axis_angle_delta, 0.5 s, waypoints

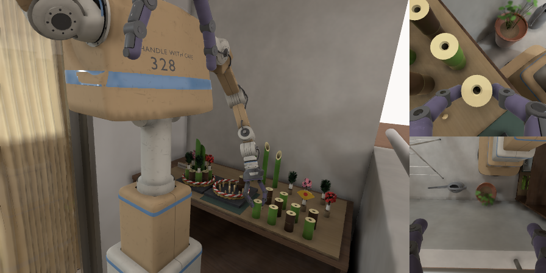R 324 -249 596, 0 0 -100, 0 100 0, 126, tips 0 -74 146, 0 74 147. L 229 368 73, 39 -27 -88, -57 -82 0, 31, tips 0 24 147, 0 -24 147. Base. Camera 533 -480 560, -56 80 -23, 81 59 5

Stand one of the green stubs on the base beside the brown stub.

right position: 0.0 0.0 0.0
left position: -0.1 0.1 4.1; rotation: 0.76 0.49 0.42 0.1; gripper: 1.4; thumb: 0.0 -0.9 -0.4; index: 0.0 1.4 -0.4
base: 0.0 0.0 0.0
